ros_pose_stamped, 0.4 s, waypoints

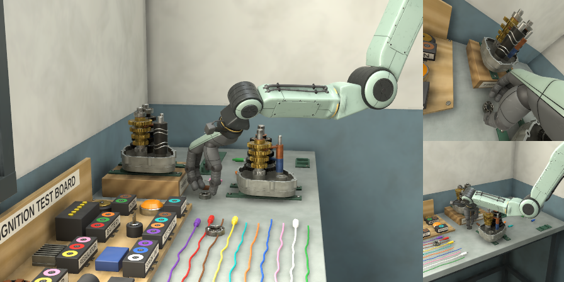R 633 154 33, 1 0 -100, 73 -69 0, 38, tips 19 27 149, 30 84 150, 8 85 150, -14 49 80. Base. Camera 430 1606 457, 12 -97 -21, -99 -13 0
pose: {position: {x: 0.6333, y: 0.1538, z: 0.0328}, orientation: {x: 0.918, y: 0.397, z: 0.003, w: 0.000}}
gripper: {position: 0.0383}
thumb: {thumb_x: 0.0192, thumb_y: 0.0271, thumb_z: 0.1488}
index: {index_x: 0.0302, index_y: 0.0842, index_z: 0.1499}
middle: {middle_x: 0.0081, middle_y: 0.0848, middle_z: 0.1498}
ring: {ring_x: -0.0137, ring_y: 0.0486, ring_z: 0.0798}
base: {forward: 0.0000, left: 0.0000, turn_left: 0.000}

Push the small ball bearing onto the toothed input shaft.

pose: {position: {x: 0.6335, y: 0.1539, z: 0.0191}, orientation: {x: 0.918, y: 0.397, z: 0.004, w: 0.000}}
gripper: {position: 0.0376}
thumb: {thumb_x: 0.0191, thumb_y: 0.0281, thumb_z: 0.1488}
middle: {middle_x: 0.0081, middle_y: 0.0837, middle_z: 0.1498}
ring: {ring_x: -0.0137, ring_y: 0.0491, ring_z: 0.0796}
